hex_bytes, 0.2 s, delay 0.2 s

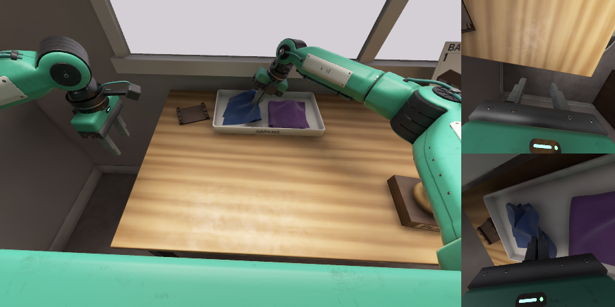R 95 479 606, -42 91 3, 91 42 -5, 3. L -286 389 332, 0 100 0, -5 0 -100, 52. Base. Camera 538, 0 80 60, 100 0 0

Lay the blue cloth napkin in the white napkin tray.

80687D83D8AD7F3808DC5800800800800800800873800800800
